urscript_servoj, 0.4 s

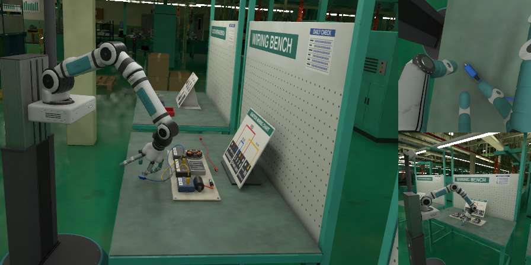R joints 20 58 83 9 72 10, 517 -125 884, -46 33 -83, 67 -48 -56, 44, tips 0 -30 146, 113 -37 129, 17 24 146, -18 24 146, -113 -37 129. Torso joints 763. Base. Camera 895 -1758 1531, -8 96 -27, 99 10 6
servoj([0.3484, 1.0186, 1.4411, 0.1590, 1.2633, 0.1774])
rq_move(184)
set_thumb([0.000, -0.030, 0.146])
set_index([0.113, -0.037, 0.129])
set_middle([0.017, 0.024, 0.146])
set_ring([-0.018, 0.024, 0.146])
set_little([-0.113, -0.037, 0.129])
set_torso([0.763])
set_base([0.000, 0.000, 0.0000])

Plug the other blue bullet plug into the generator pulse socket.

servoj([0.2948, 1.0422, 1.4953, 0.0923, 1.1880, 0.0942])
set_thumb([0.000, -0.031, 0.146])
set_middle([0.018, 0.025, 0.146])
set_little([-0.113, -0.036, 0.129])
set_base([0.000, 0.000, -0.0001])
